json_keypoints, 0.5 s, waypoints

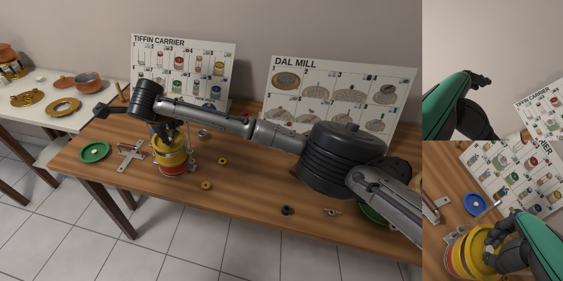R 522 125 130, -1 -7 -100, 100 4 -2, 11, tips 15 33 124, 24 57 125, 6 59 125, -10 42 56, -22 41 51. L 577 296 526, 56 -10 -82, -81 15 -57, 96, tips 15 19 119, 21 -109 123, 4 -113 122, -12 -113 118, -28 -111 97. Base. Head 0 42. Camera 112 0 541, 70 0 -72, 0 -100 0
{"right": {"points": [523.1, 133.2, 250.0, 506.3, 124.0, 130.6, 536.8, 125.2, 130.1], "thumb": [15.4, 32.9, 124.5], "index": [24.1, 57.5, 124.8], "middle": [6.1, 59.3, 125.1], "ring": [-10.0, 42.4, 56.1], "little": [-21.7, 41.3, 50.8]}, "left": {"points": [509.4, 307.6, 624.9, 530.3, 304.6, 493.3, 623.9, 287.5, 559.6], "thumb": [14.6, 18.9, 119.2], "index": [20.6, -109.0, 122.8], "middle": [3.7, -113.3, 121.8], "ring": [-12.5, -113.5, 117.6], "little": [-28.1, -111.4, 97.1]}, "base": [0.0, 0.0, 0.000], "head": [0.000, 0.734]}

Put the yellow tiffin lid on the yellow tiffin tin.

{"right": {"points": [524.9, 133.2, 237.4, 512.7, 124.4, 117.9, 532.7, 125.2, 117.5], "thumb": [14.9, 41.0, 122.3], "index": [23.2, 55.8, 124.4], "middle": [5.8, 52.5, 122.2], "ring": [-10.4, 41.9, 56.7], "little": [-21.3, 41.3, 50.8]}, "left": {"points": [509.3, 307.8, 624.9, 530.2, 304.8, 493.3, 623.8, 287.7, 559.7], "thumb": [14.7, 19.0, 119.1], "index": [21.0, -112.6, 120.6], "middle": [3.8, -113.5, 121.7], "little": [-28.1, -111.6, 97.0]}, "base": [0.0, 0.1, 0.000]}
